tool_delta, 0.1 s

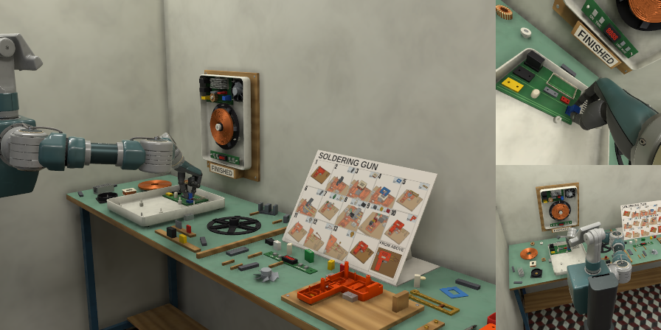R -221 556 1982, 0 100 -1, 81 0 59, 4, tips 15 33 124, 16 57 126, 7 45 63, -10 43 56, -22 42 51. Base. Camera 605, 0 22 98, 100 1 0

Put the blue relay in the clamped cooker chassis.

R499500504500500500496t501513496i502487496m500499500r500500501l500500500 B500500500
